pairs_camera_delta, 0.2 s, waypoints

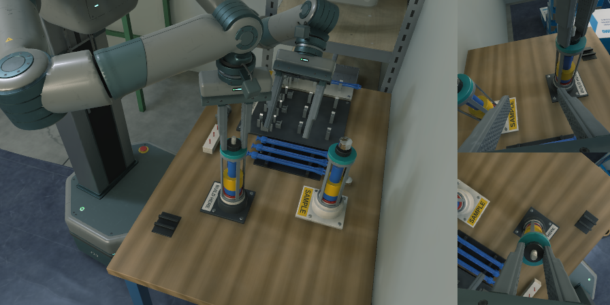R 10 -23 842, -1 71 71, -99 9 -11, 31. L 132 -55 909, -26 96 5, -93 -27 26, 78. Camera 787, 1 -71 -71

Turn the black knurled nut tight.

R: position x=-1 y=+0 z=+1 rotation rx=-0.5 ry=+6.0 rz=+6.0 grip=-10
